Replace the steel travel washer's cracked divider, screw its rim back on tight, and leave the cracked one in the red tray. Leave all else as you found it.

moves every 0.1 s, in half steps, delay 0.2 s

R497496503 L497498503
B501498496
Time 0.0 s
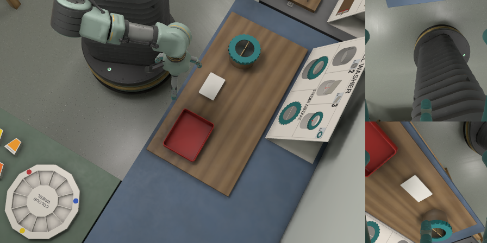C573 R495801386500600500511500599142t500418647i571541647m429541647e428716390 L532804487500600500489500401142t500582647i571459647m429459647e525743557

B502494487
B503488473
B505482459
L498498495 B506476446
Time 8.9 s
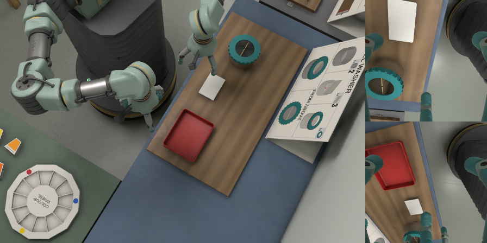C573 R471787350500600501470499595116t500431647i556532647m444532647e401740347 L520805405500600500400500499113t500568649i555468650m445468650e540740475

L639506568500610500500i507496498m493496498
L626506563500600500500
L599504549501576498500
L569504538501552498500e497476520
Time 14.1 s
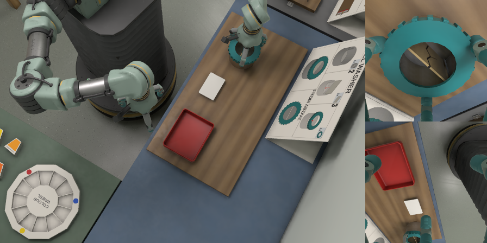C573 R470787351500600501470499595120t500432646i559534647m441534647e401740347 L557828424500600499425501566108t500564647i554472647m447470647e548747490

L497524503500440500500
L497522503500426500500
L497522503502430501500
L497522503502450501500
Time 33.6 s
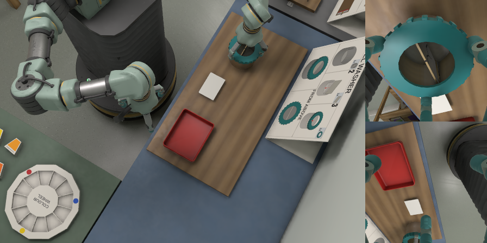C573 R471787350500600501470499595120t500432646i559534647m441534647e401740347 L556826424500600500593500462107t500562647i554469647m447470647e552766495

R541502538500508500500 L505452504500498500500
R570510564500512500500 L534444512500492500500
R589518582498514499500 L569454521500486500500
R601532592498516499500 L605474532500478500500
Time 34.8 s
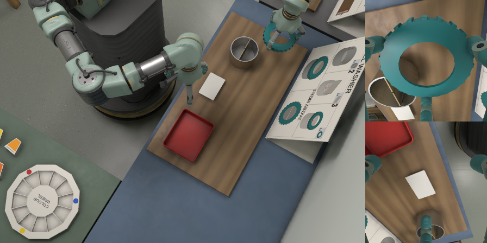C573 R507806382499600500491500600120t500432646i559534647m441534647e441751358 L589818433500600500599500485107t500562647i554469647m447470647e551761494

R565584562499512497500
R550570550
R538554537501506498500
R522534523
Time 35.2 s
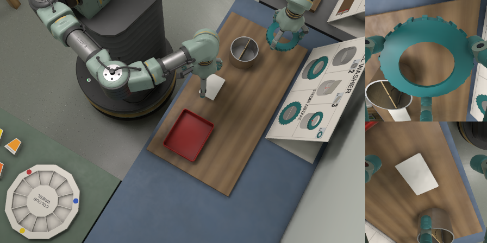C573 R518820393500600500497500600120t500432646i559534647m441534647e453761365 L590818433500600500599500486107t500562647i554469647m447470647e551761493

hold
hold
Lt500466496m544527490
hold
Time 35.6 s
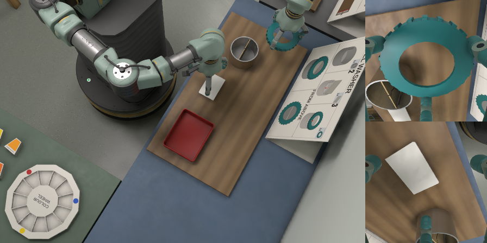C573 R521825396500600500499500600120t500432646i559534647m441534647e456764368 L590818433500600500599500486107t500562647i554469647m447470647e551761493

hold
hold
hold
R495496496 Li455527489m545525490
L494496500
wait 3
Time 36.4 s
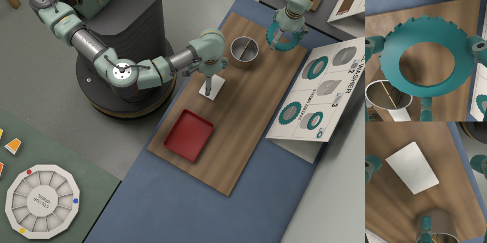C573 R521824395500600500499500600120t500432646i559534647m441534647e456764368 L590818433500600500599500486108t500563647i553470647m447470647e551761493

Rt500497500i491495500m497502500
Ri479489501
Ri481489501
Ri484491501
Ri486492501
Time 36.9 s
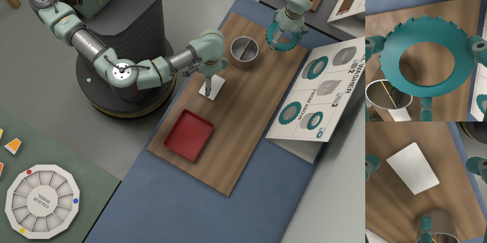C573 R521824395500600500499500600112t500429646i543525648m439535647e456764368 L590818433500600500599500486108t500563647i553470647m447470647e551761493

Ri486492500
Ri486492499
Ri487493498 Li455528489m545526490
hold
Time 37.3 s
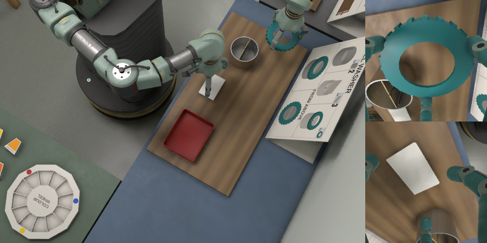C573 R521824395500600500499500600101t500429646i529517648m439535647e456764368 L590818433500600500599500486108t500563647i553470647m447470647e551761493

Ri495497499
hold
hold
R497526501t500499500 L496524501t500469497i458525491m541524492
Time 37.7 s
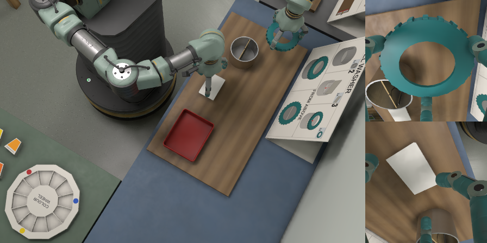C573 R521824395500600500499500600093t500428646i518511647m439535647e456764368 L590818433500600500599500486107t500563647i554470647m447470647e551761493

R497554501 L496554501t500477499i467520496m532519496
R497576501 L496586501t500482500i474516499m525515499
R498580499t500499500 L498600499t500486501i479513500m520512500
R498568499 L497594501t501488501i482511501m517509501
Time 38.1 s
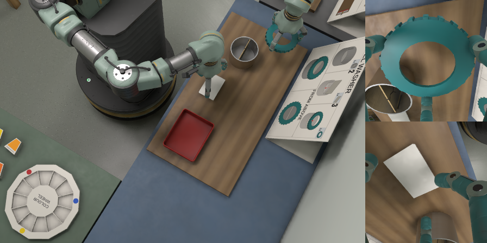C573 R521832395500600500499500600094t500427646i518511646m438535647e456768368 L590827433500600500599500485108t500564647i554470647m446471647e552764494

R498554499498500499500 L497578501t501490501i485510501m515508501
R496534501t500499500 L496558501t501491501i486508501m513507501
L496544501t501492501i487508501m511506501
L496526501i488507501
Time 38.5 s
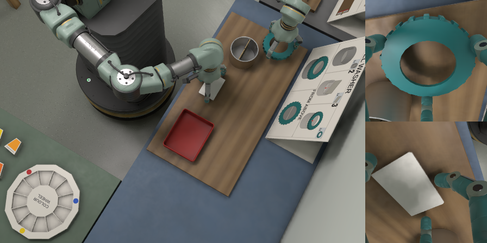C573 R521841395500600500499500600095t500426646i518511646m438535647e456775368 L590840433500600500599500486110t500565647i555471648m446471647e552773493

Rt500499500 Lt501491501i489506501m510505501
Lt501492501
L496500501t501492501i490506501m509505501
hold
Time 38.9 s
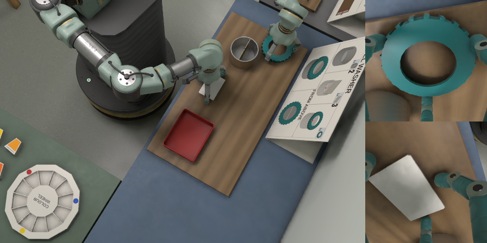C573 R521842395500600499499501600095t500425646i518511646m438535647e456775368 L590842433500600500599500485110t500566647i555471648m446471648e552775493

hold
Rt500509501i498498500m505497501 Lm508504500
hold
Rt500508501i497499500 Li491505500
Rt500507500i497499500m503498500
Rt500506500i497499500m503499500
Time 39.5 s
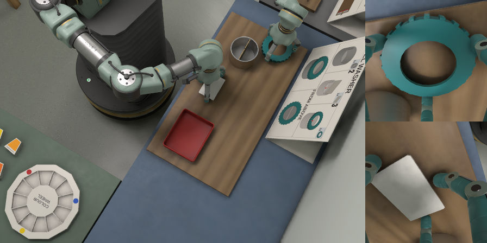C573 R521842395500600499499501600084t500434647i516509647m443533648e456775368 L590842433500600500599500486110t500566647i555471647m446471647e552775493

Rt500506500i498498500
Rt500506499i497498500m503499500
Rt500507499m503497500
Rt500507499m503496500
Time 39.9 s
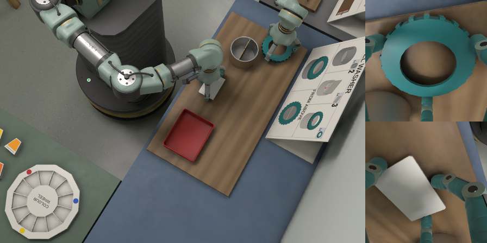C573 R521842395500600499499501600078t500440647i514508647m445533647e456775368 L590842433500600500599500486110t500566647i555471647m446471647e552775493

Rt500507500i497498499m503494500
Rt500506501m504493501
Rt500504502i497497499m504492501
hold
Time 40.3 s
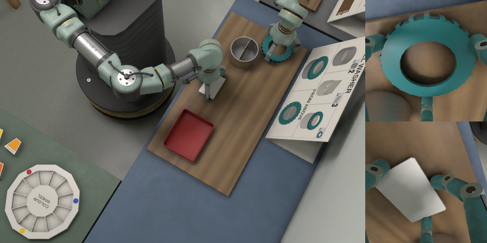C573 R521842395500600499499501600076t500442646i512508647m443533647e456775368 L590842433500600500599500486110t500566647i555471647m446471647e552775493

hold
R498488499502502501500 L496498501t500496501i495503501m504503501
R498476499 L496496501t500499500i500500501m500500501
R497460497 Lt500501500i501499500m499499500
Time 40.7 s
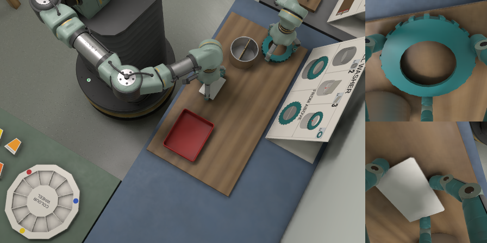C573 R521841395500600500499500600076t500441647i511507647m442531647e456775368 L590842433500600500599500486111t500566647i555471647m445471647e552775493

R496450494 L496492501t500503500i502499500m498499500
R488446485 L496476501t500504500i503498500m497498500
R482448474 L496452501t500505500i505496500m495496500
R476458466 L497418501t500503500
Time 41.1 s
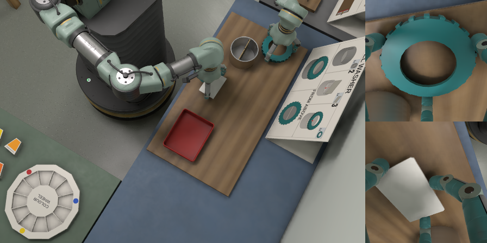C573 R521834394500600500500500600076t500441647i511507647m442531647e456771367 L590841433500600500599500486118t500570647i558469647m443469648e552774493

R476470466 L497390501t500501499i502497499m497497499
R482482474 L497378501i501498499m498498499
L496384501t500499499
L495416502t500499500
